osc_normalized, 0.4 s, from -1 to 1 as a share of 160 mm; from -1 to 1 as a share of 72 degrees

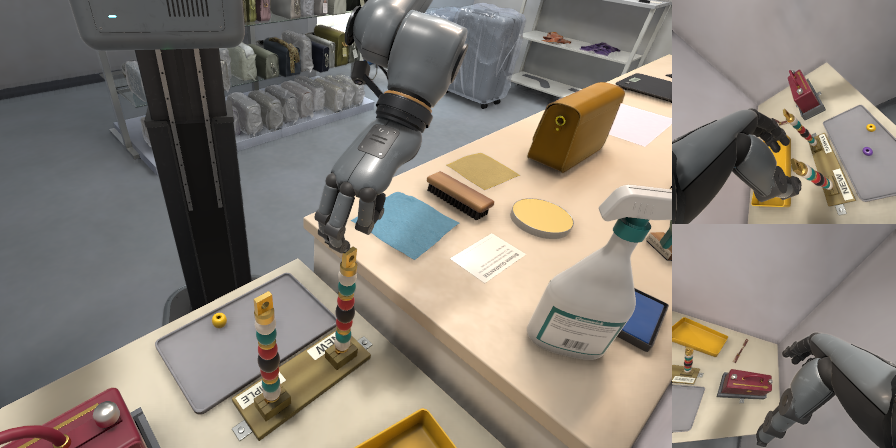R 550 -130 550, 0 0 -100, 100 0 0, 96, tips 17 -13 122, 29 106 123, 6 107 125, -18 107 121. L 577 232 281, -1 -1 -100, -63 77 0, 48, tips 16 -14 123, 26 -79 124, 6 -79 125, -13 -40 67. Base. Camera 977 97 606, -76 22 -61, 24 97 4

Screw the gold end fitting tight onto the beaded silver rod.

[0.000, 0.000, 0.000, 0.000, 0.000, 0.000, -1.00, 0.000, 0.000, 0.000, 0.000, 0.000, 0.000, 0.000, 0.000, 0.000, 0.000, 0.000, 0.000, -0.407, 0.013, 0.204, -0.001, -0.002, 0.201, -0.01, 0.000, 0.000, 0.000, 0.000, 0.000, 0.000, 0.000, 0.000, 0.000, 0.000, 0.000, 0.000, 0.000, 0.000, 0.000]
